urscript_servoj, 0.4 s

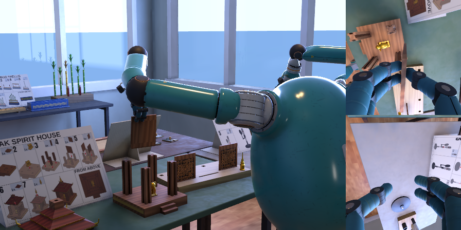R joints 71 111 -41 125 -84 84 -142, 393 -413 325, 34 -16 -93, 94 4 34, 35, tips 0 -26 146, 12 26 146, -12 25 146. L joints 92 69 -55 85 -85 104 26, 526 297 316, 6 -3 -100, 98 -20 7, 1, tips 0 10 145, 12 -8 146, -12 -8 147. Torso joints 472. Camera -867 1232 638, 77 -61 -18, -62 -78 -1
servoj([1.2313, 1.9318, -0.7241, 2.1762, -1.4654, 1.4636, -2.4726]) # right
rq_move(185) # right
set_thumb([0.000, -0.026, 0.146]) # right
set_index([0.012, 0.026, 0.146]) # right
set_middle([-0.012, 0.025, 0.146]) # right
servoj([1.6100, 1.2006, -0.9637, 1.4752, -1.4754, 1.8095, 0.4568]) # left
rq_move(252) # left
set_thumb([0.000, 0.010, 0.145]) # left
set_index([0.012, -0.008, 0.146]) # left
set_middle([-0.012, -0.008, 0.147]) # left
set_torso([0.472])

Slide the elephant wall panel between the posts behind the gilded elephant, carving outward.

servoj([1.2312, 1.9311, -0.7242, 2.1759, -1.4661, 1.4644, -2.4723]) # right
set_thumb([0.000, -0.027, 0.146]) # right
set_index([0.012, 0.027, 0.146]) # right
servoj([1.6119, 1.2673, -1.0588, 1.4638, -1.4101, 1.7976, 0.6409]) # left
rq_move(255) # left
set_thumb([0.000, -0.005, 0.138]) # left
set_index([0.012, 0.002, 0.142]) # left
set_middle([-0.012, 0.004, 0.141]) # left
